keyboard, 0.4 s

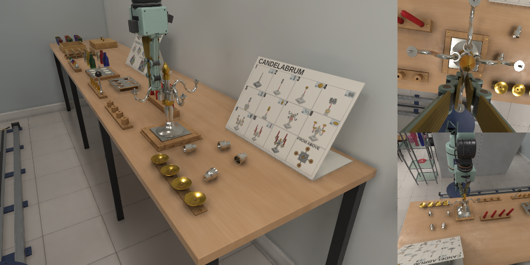R -156 291 957, 1 100 0, 50 0 -86, 9. Base. Camera 507, -1 45 89, 100 2 0

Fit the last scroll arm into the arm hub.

> f1 z24
